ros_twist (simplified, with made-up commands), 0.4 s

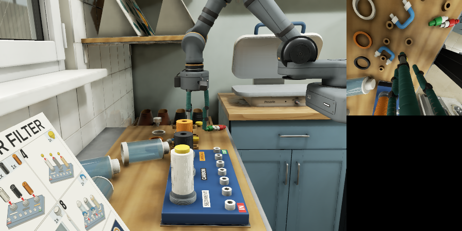R 543 -52 919, 0 -1 -100, -50 -87 1, 53. Base. Camera 545 945 1207, 7 -97 -24, -100 -7 -3

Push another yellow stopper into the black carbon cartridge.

twist: {linear: {x: -0.001, y: -0.001, z: -0.007}, angular: {x: 0.01, y: 0.00, z: 0.00}}
gripper: {position: 0.053}
cmd_vel: {linear: {x: 0.000, y: 0.000}, angular: {z: 0.000}}
